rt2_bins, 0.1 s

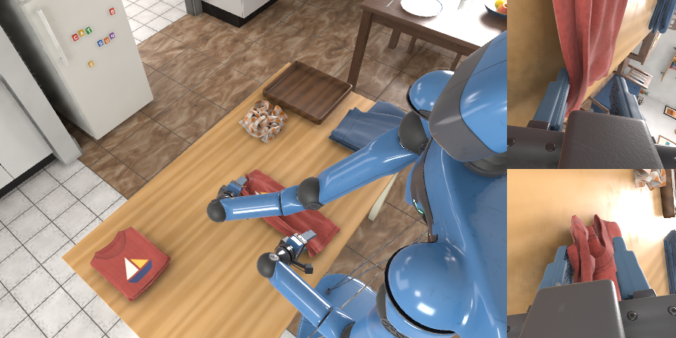R 590 -247 43, -2 -85 -53, -27 -51 82, 46. L 290 -104 42, -40 -77 -50, -23 -44 87, 46. Base. Camera 265 480 1213, 21 -56 -80, -95 -31 -2

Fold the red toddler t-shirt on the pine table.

0 128 129 128 128 128 128 130 129 129 128 128 128 128 131 128 128 128
